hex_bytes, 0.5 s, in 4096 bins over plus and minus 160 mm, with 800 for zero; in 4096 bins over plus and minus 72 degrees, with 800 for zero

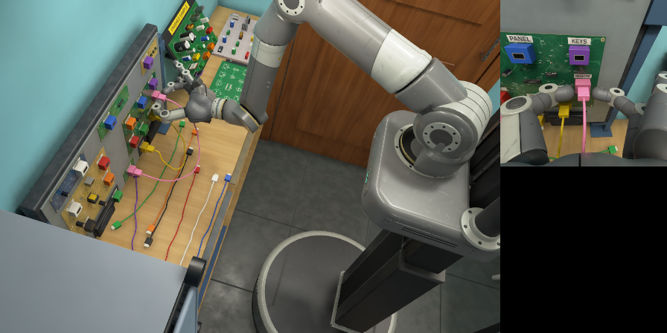R -160 914 841, -93 18 32, 32 0 95, 27, tips 0 -27 158, 30 118 163, 0 23 160, -30 114 165. Base. Camera 1946, 10 83 56, 99 -11 0

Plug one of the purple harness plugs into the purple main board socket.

87A7865C38457237C2D488008008008008047F18008008008008227E7800800800
